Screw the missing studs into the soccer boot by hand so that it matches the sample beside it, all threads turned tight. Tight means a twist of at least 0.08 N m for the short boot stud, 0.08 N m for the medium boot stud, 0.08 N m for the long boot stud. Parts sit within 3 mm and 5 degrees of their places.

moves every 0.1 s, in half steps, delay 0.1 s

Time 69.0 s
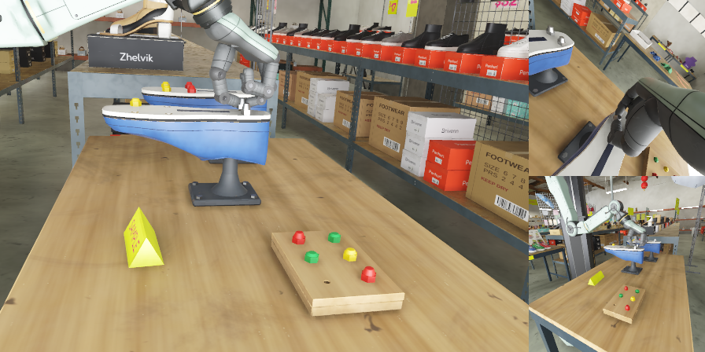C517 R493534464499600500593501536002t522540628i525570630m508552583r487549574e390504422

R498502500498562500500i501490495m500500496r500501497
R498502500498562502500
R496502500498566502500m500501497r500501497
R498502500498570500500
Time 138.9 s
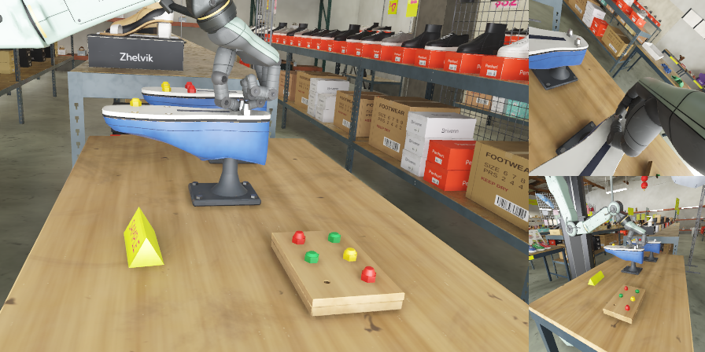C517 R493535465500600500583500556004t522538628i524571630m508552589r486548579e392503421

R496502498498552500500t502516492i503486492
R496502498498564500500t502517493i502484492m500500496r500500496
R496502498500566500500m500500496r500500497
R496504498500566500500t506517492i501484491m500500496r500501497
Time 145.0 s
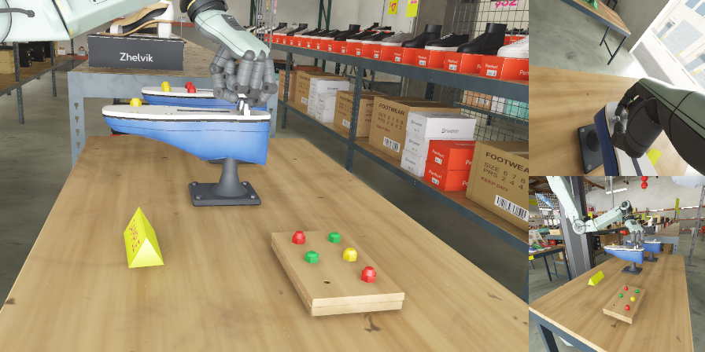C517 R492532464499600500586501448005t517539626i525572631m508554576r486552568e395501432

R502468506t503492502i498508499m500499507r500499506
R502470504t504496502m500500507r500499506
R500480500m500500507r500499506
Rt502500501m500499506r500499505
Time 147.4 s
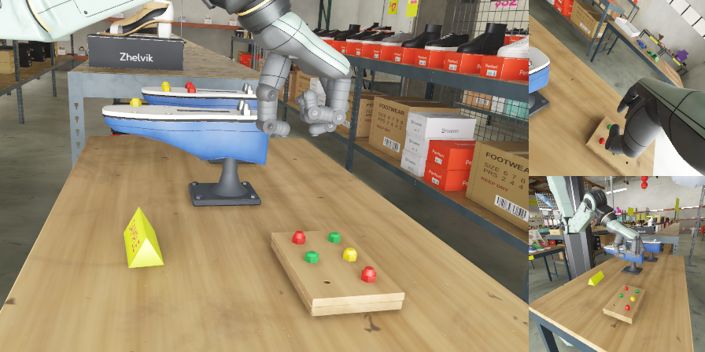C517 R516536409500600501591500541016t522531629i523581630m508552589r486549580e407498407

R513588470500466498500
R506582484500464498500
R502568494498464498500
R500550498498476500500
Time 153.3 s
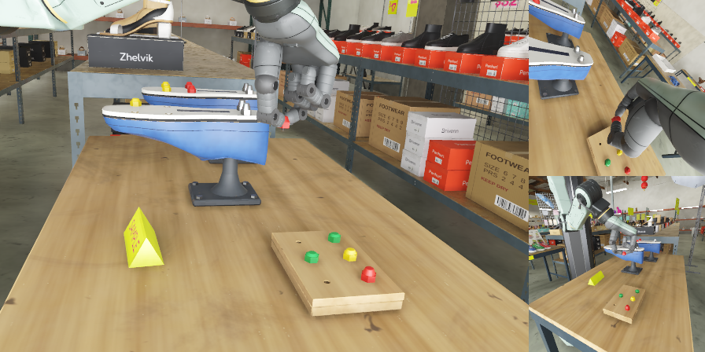C517 R509529412501600500561499580003t522539628i524569631m508554576r486552567e413495403

R433484571502490502500
R431494573502488502500
R431500573502488502500
R431502573502490502500
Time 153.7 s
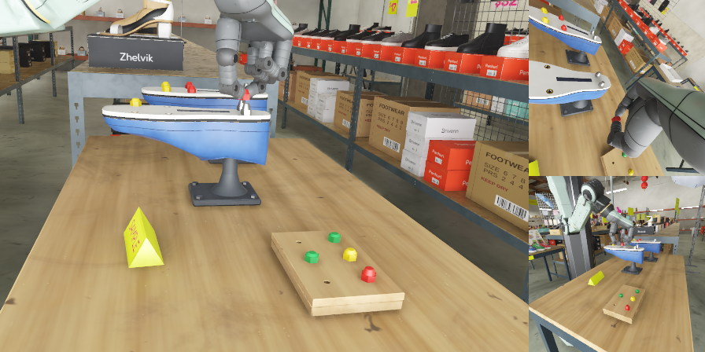C517 R494524427501600500554500584003t522539628i524569631m508554576r486552567e402500409

R431502573500490502500
R431500573500490502500
R431500573502490502500
R431502571502488502500
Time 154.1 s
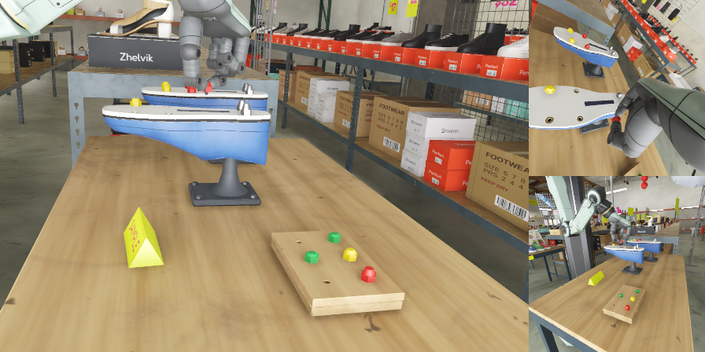C517 R478524444501600499548500588003t522539628i524569631m508554576r486552567e391504414

R439502563502488500500
R449500553502490500500
R463506539502490502500
R476514526502490502500
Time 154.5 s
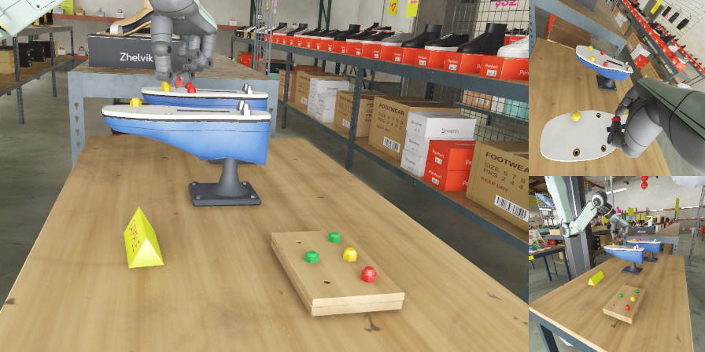C517 R465525458501600500540500592003t522539628i524569631m508554576r486552567e381506416

R490516514
R498516504
R500510500
R500504500500500500500
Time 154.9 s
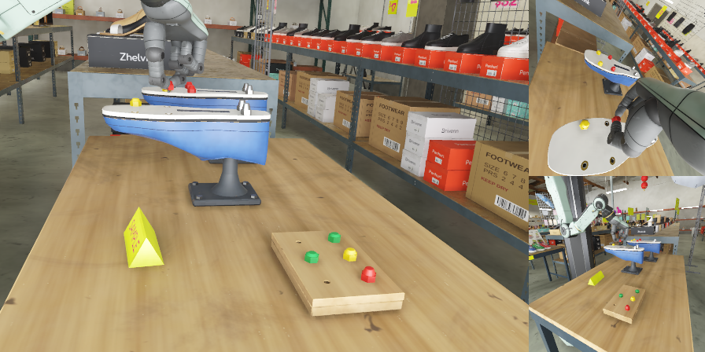C517 R461528461500600500536500593003t522539628i524569631m508554576r486552567e378506416

hold
hold
hold
R496508502
R494518504
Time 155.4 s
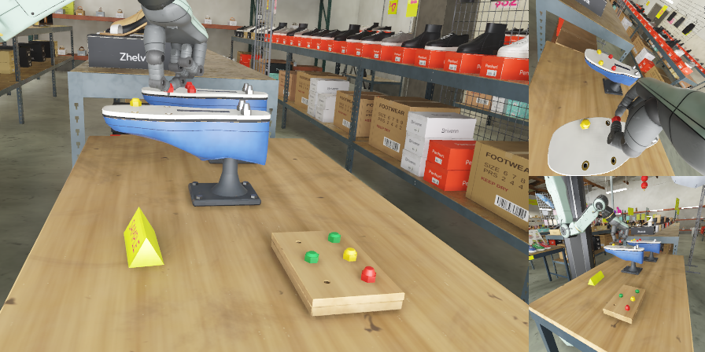C517 R461528462500600500536500593003t522539628i524569631m508554576r486552567e378506416

R496518502
R498514502
R500510502
R500506500
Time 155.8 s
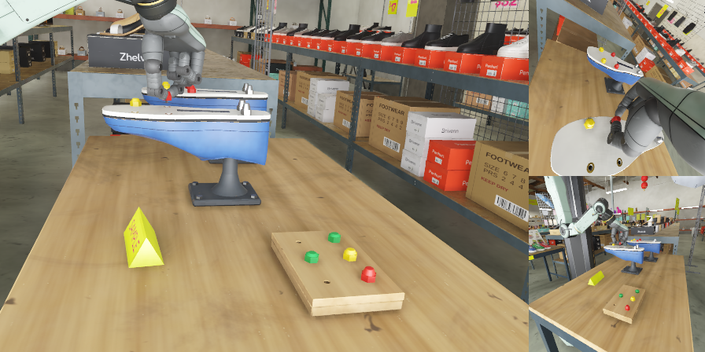C517 R461532462500600500536500593003t522539628i524569631m508554576r486552567e376507416

hold
hold
hold
R500502500t501505499i501493496
R500506502
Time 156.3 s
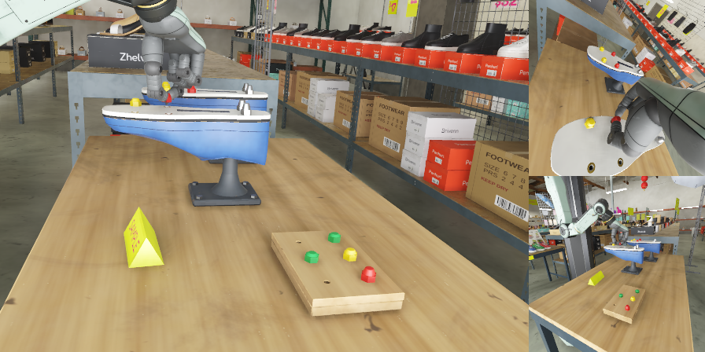C517 R461533462500600500536500593003t522539628i524569631m508554576r486552567e376507416

R500506502
R500504500
R498504500
hold
hold
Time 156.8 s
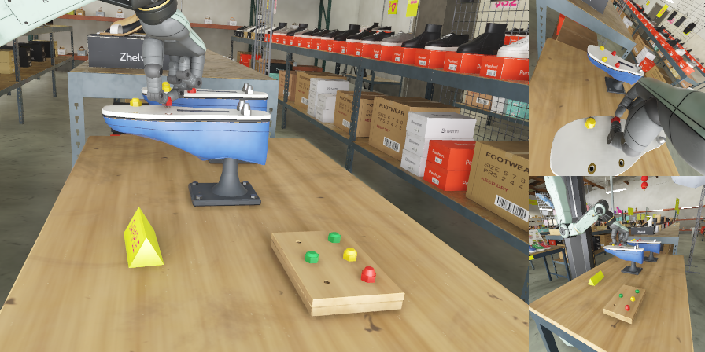C517 R461534462500600500536500593004t522538629i524568631m508554576r486552567e376507416

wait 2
R500504496500514500500t501509496i502491495r500500501
R498504494500530500500t501510496i502490494
R498504492500546500500
R498504492500556500500t501510496
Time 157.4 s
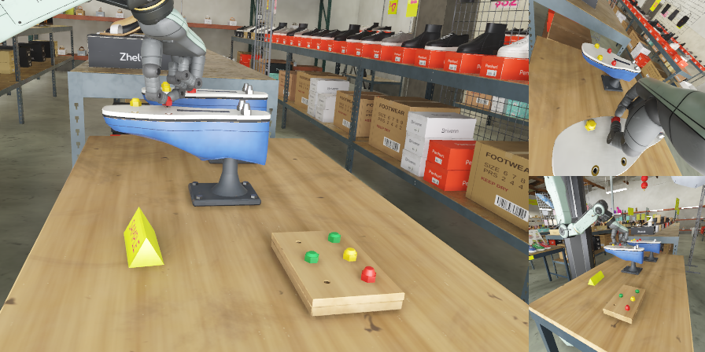C517 R461534462500600500546500589003t522539629i525569630m508554576r486552568e373507416

R498504494500556500500
R498504494500554500500
R496504494500554500500
R496504494498548500500
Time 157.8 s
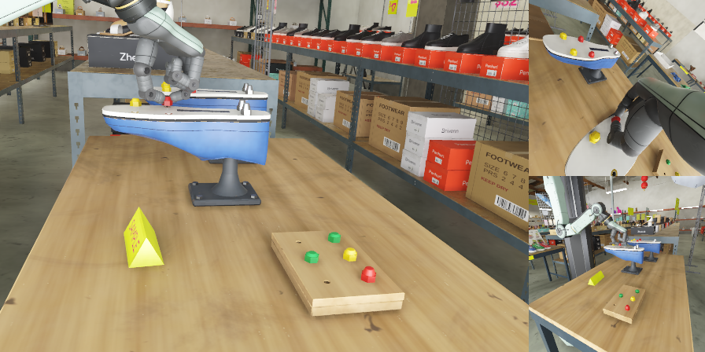C517 R461534462500600500578500562003t523539629i524569630m508554576r486552568e364507413

R496504496500528500500
R498504496500510500500
hold
hold
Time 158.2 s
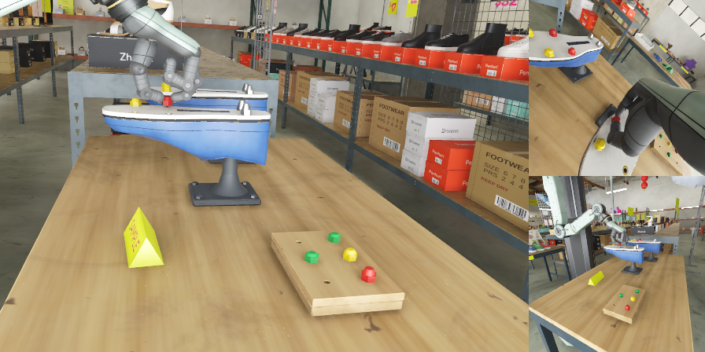C517 R461534461500600500590500543003t523539629i524569630m508554576r486552568e361507412

R498502496500498500500t500507497i501491496
Rt500502499i501497499
R498500496500498500500t500499500i500501500
hold
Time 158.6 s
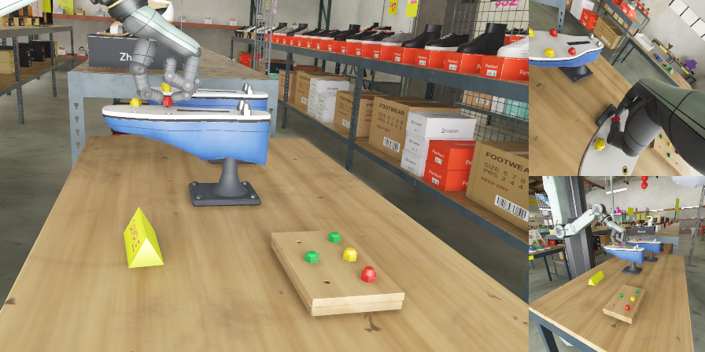C517 R461534461500600500590500544003t523539629i524569631m508554576r486552568e361507412

R498502496500496500500t500498500i500501500
R498502498498492500500t500498500i500501500
R500500500496472504500t500496500i499503500
R502500502496448508500t500496500i499505500
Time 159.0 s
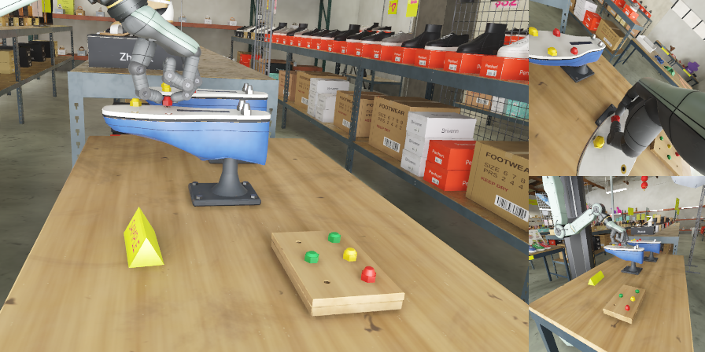C517 R460534461500600500588500547006t523538629i524571631m508554576r486552568e361507412

R502498502494434510500t500498500
R502496504492426508500m500500501
R502496504490422506500t500501500i500501500m500499506r500498505
R502496504490420506500m500500507r500499506
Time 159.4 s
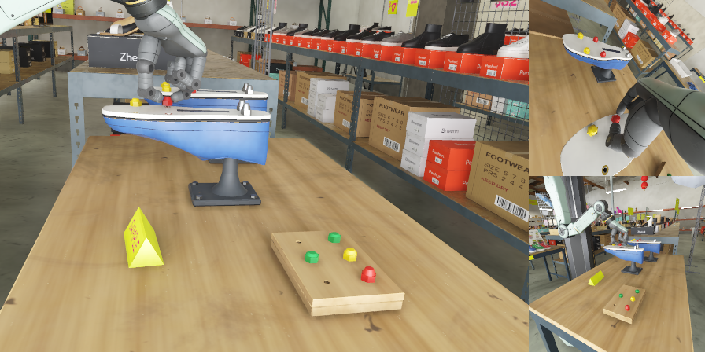C517 R460533461496600493557508582011t523535629i523576631m508554576r486552568e373507416

R502496502492446504500t500501500m500500507r500499506
R502498500496480502500m500500507r500499506
Rm500499506r500499505
R498498500r500499504
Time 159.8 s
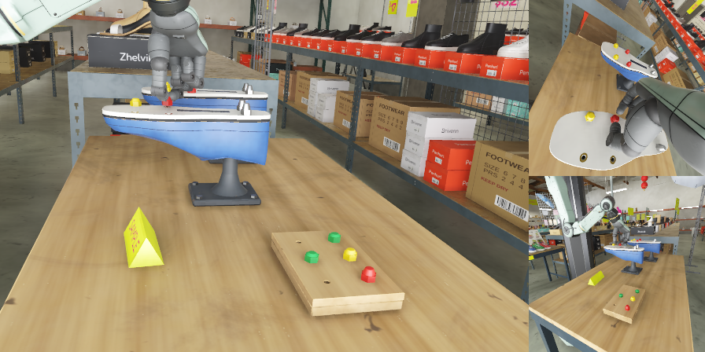C517 R461533461498599486520514597010t523535629i524576631m508553585r486550575e384505419

hold
hold
R500504502t499502500i500497500
R500506502502502502500t500505500i501495500
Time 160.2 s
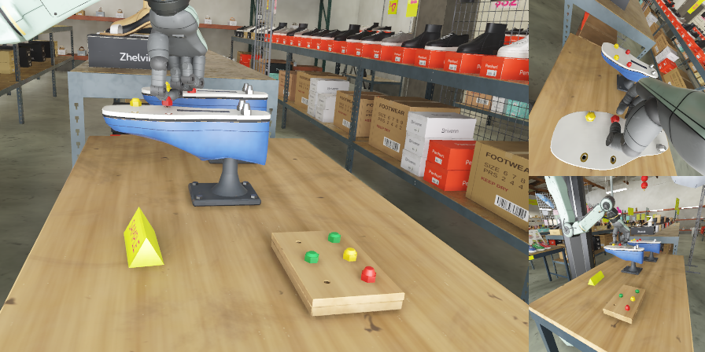C517 R461533461498599486520514597010t523536629i524576631m508552589r486549579e384505419

R500504500500504502500i501495500
R500502500500508500500i500495500
R500500498500536500500i500498500
R500500496500566500500t500497499
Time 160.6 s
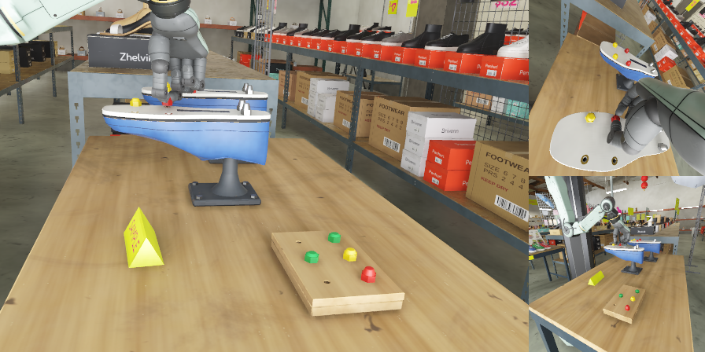C517 R461534462496599487523514596003t523540629i524571631m508552589r486549579e384505419

R498500496500576500500t500500498i501496497m500500499r500500499
R498500496500576498500t501505497i502492496m500500496r500500496
R498502496498574498500t501508496i502489494
R498500496500570500500m500500496r500500496
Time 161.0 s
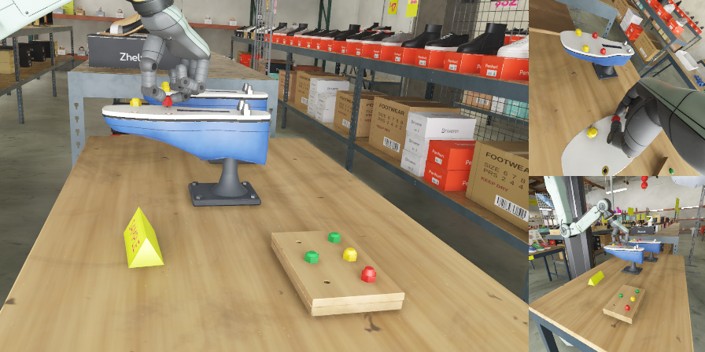C517 R460534461490599490569514570004t523539628i524572631m508552588r486549578e374507417

R498500496500568500500t501509496i502488494m500500496r500500497
R496500496498568500500m500500496r500500497
R496500496498568500500m500500496r500501497
R496502498500568500500m500500496r500501497
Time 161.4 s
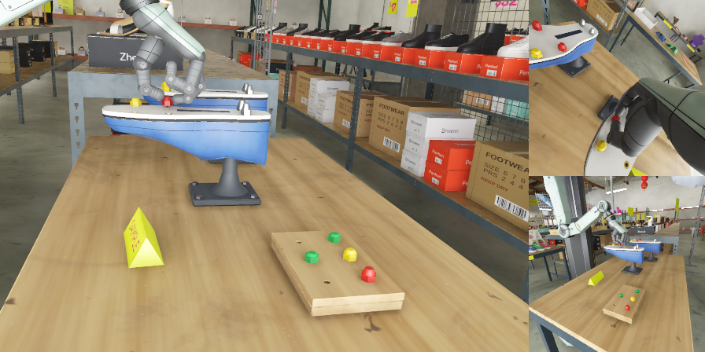C517 R460534461486599497596515525003t523540628i525572631m508552582r486549573e370507416

R496502498500570500500
R494502498498572500500t500509496m500501497r500501497
R494502498498574500500
R496502500498572500500
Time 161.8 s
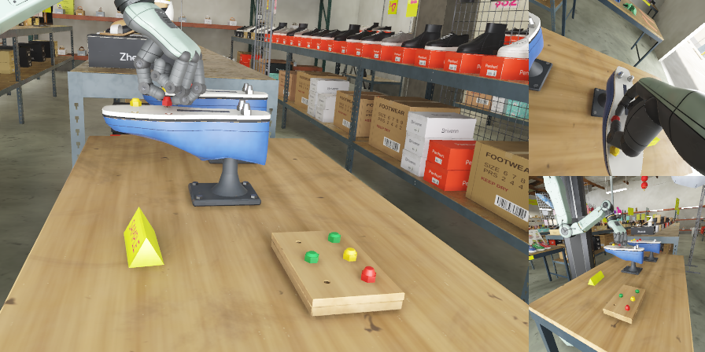C517 R460534461486599504595514472003t523539628i525571631m508553578r486550570e372507418

R496500500498546500500m500501499r500501499
hold
R498502500500500502500
hold
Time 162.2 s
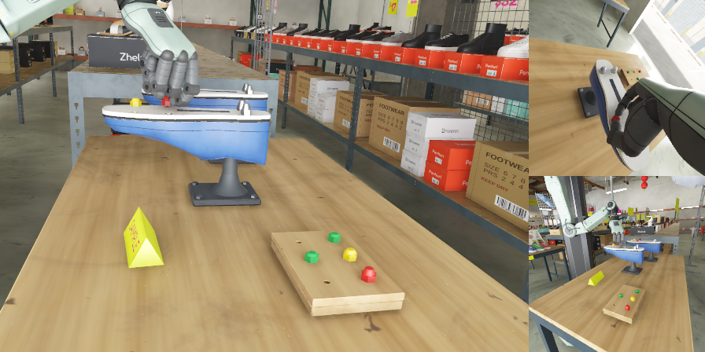C517 R459534461489599508580513441004t523539628i525571631m508554576r486551568e376506422

R498500500t500507497i501491496
R498498500t500502499i500497499
R498496500500492500500t500499500i500501500
R498496500500464500500
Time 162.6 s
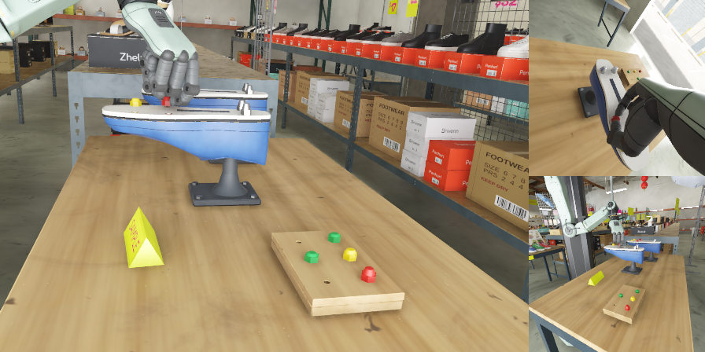C517 R459534461489599508580514441004t523539628i525571631m508554576r486551568e376506422

R500496500500436500500t500498500i500501500
R502498500502426500500t500498500i500501500
R502500502502426500500t500497500i500503499m500500501r500499501
R504500502500428500500t500499500m500499505r500498505
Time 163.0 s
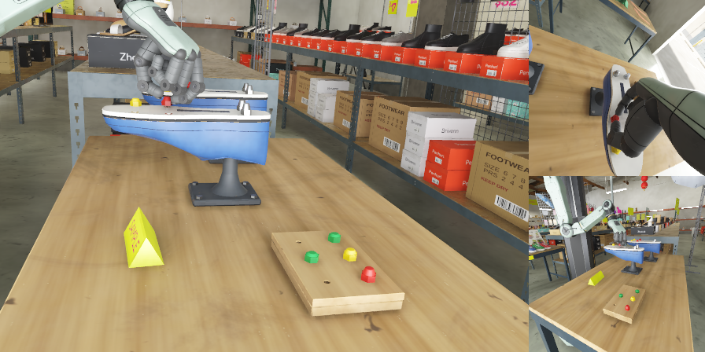C517 R459533461486599503596515477006t523538628i525573632m508554576r486551568e372507418

R504500502502430498500t500500501i499502500m500500507r500498507
R502500502502432498500i499501500m500500507r500498507
R500498500502434500500m499500507r500499506
R502498502502434500500m499499506r500500505
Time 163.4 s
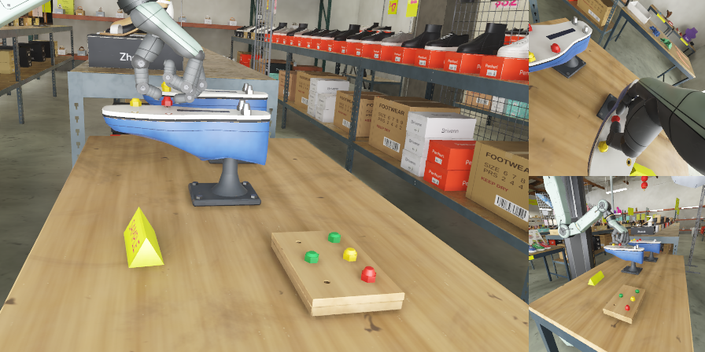C517 R460533461486599495594514530009t523537629i524576631m508554583r486549575e370507416

R504500502500432500500r500500503
R502500502500430500500
R500500502502428500500m500500501
R500500502502424500500
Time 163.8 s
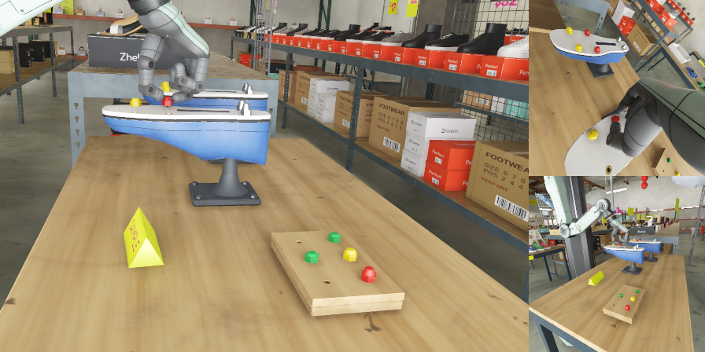C517 R460533461490599489566514574008t523537629i524576631m507553589r486548579e375507417

R500500502500420500500
R500500502500418500500
R500500504500422502500
R500500502500450502500
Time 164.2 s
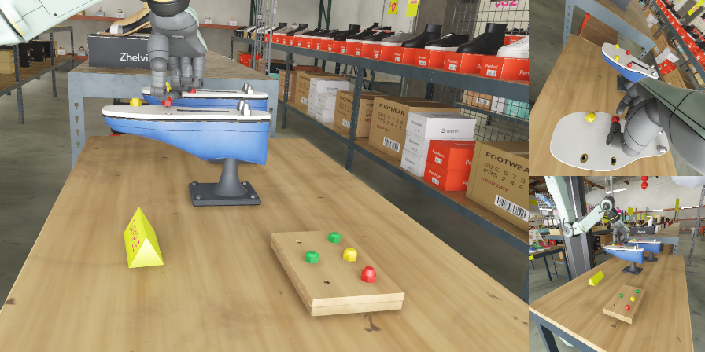C517 R460533462499599487512513598008t523537629i524576631m508553589r486548579e386505419

hold
hold
R498498500
Rt500501500i500498500
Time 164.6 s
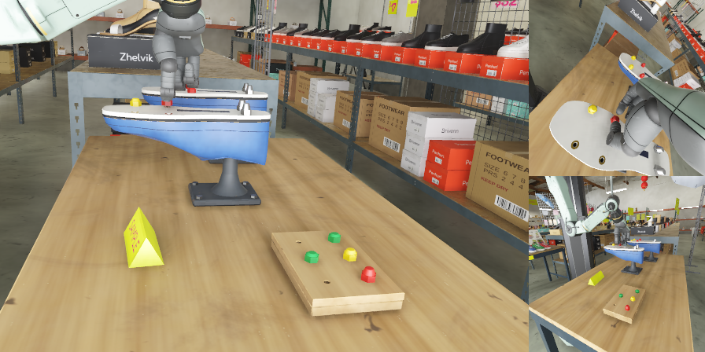C517 R461533462501599487490513599008t523537629i524576631m508553589r486548579e391504420

R500502500t499504500i500495500
R500504498498502500500i500495500
R500504498i501495500
R500502500500508500500t500502500i501495500
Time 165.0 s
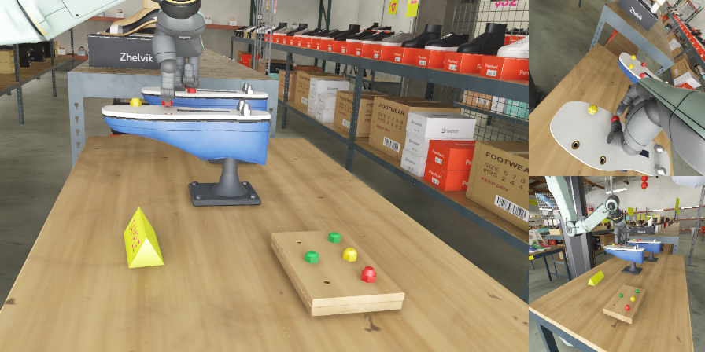C517 R461533462501599486490514599003t522540629i524572631m508553589r486548579e391504420

R500500498500540500500t500502500i500499500
R500502496500570500500t501502498i500496498
R500502496500582498500t501506496i501493495m500500496r500500497
R500502496498582498500t502509495i502489494r500500496
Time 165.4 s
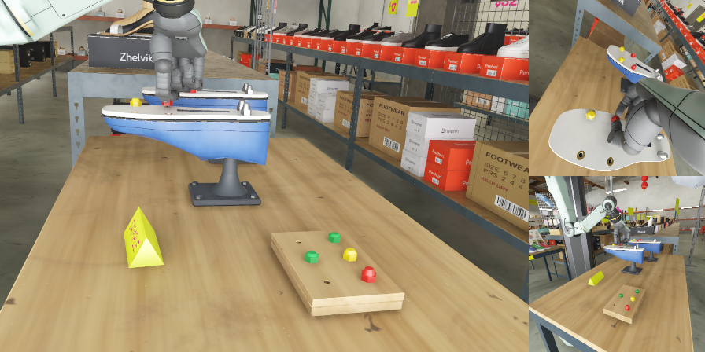C517 R461533462497599486519514597002t522541629i524571631m508553589r486548579e385505419

R498500496498578500500m500500496
R498500496500576500500t501510495m500500496r500500497
R496500496500572498500r500500497
R496500496500570498500t500510495m500500496r500500497
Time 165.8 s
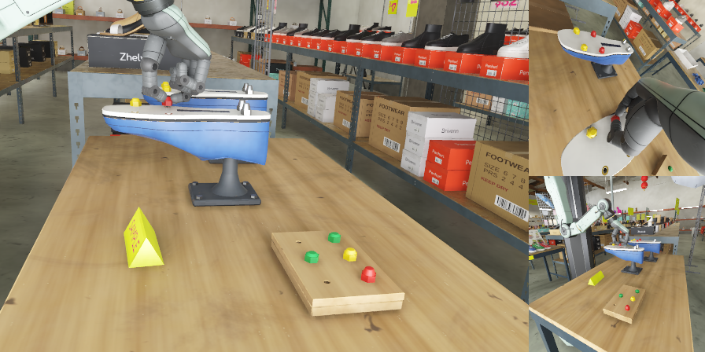C517 R461534461489599490571515569002t523541629i524571631m508553584r487548575e374507417

R496500498500568498500i502489494m500500496r500501497
R494500498500566498500r500501497
R494500498500566500500m500500497r500501497
R496500500498568500500m500501497r500501497
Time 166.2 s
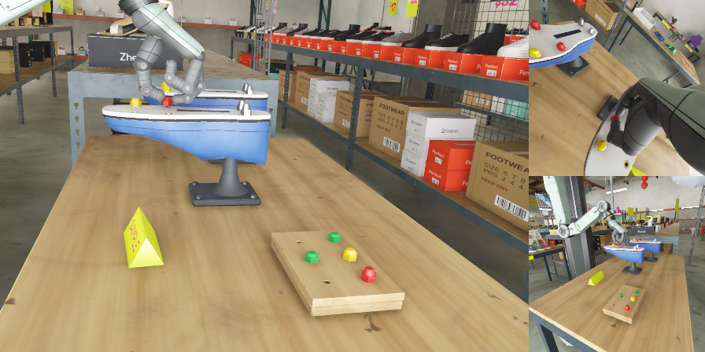C517 R460534461487599497596514525002t523541629i524571631m508553579r486549571e369507416

R494500500498570500500
R494500500500572500500
R496500500500576500500i502488494r500502499
R496500500500572500500
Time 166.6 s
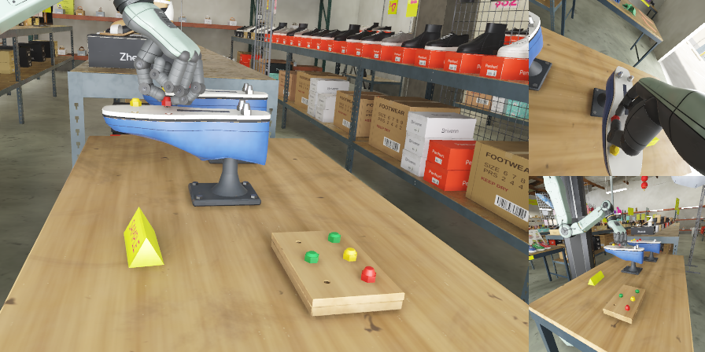C517 R459534461487599504595514472002t523541629i524571631m508554576r486550568e372507418

R496500500498544500500
R498500502498514502500
R498500500500502502500
hold
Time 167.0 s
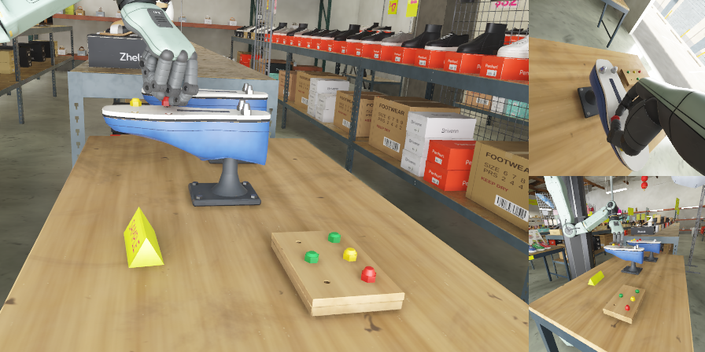C517 R459534461489599508580513441002t523541629i524571631m508554576r486552567e376506422

Rt499507497i502491496
R498498502500498500500t500502499i501497499
R498494502500492500500t500499500i500501500
R500496502500462500500
R502498500500434500500t500498500
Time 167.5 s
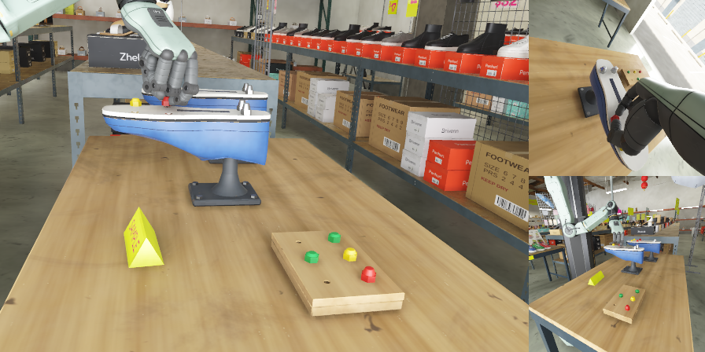C517 R459533461489599508581514443002t523541628i524572632m508554576r486552567e376506422

R502498500500424500500t500498500i500502500m500500501r500500501
R502500500500424500500t500496500i499504500
R502500500502426500500t500497500
R502500502502428500500m500499504r500498504
